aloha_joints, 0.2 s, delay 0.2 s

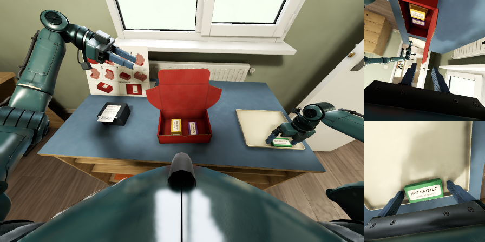R joints 42 75 -60 89 79 -73 16, 407 -480 18, 0 0 -100, -6 -100 0, 109. L joints 65 36 -29 69 108 -95 123, 559 185 332, 2 -87 -50, 100 3 -1, 40. Torso joints 329. Base. Head 0 50. Camera 106 0 532, 64 0 -77, 0 -100 0
[1.142, 0.620, -0.507, 1.211, 1.878, -1.665, 2.155, 0.36, 0.730, 1.305, -1.045, 1.551, 1.372, -1.274, 0.282, 0.99, 0.329, 0.000, 0.000, 0.000, -0.001, 0.871]

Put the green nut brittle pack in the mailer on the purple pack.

[1.142, 0.620, -0.507, 1.211, 1.878, -1.665, 2.155, 0.36, 0.730, 1.305, -1.044, 1.552, 1.372, -1.274, 0.279, 0.71, 0.329, 0.000, 0.000, 0.000, -0.003, 0.871]
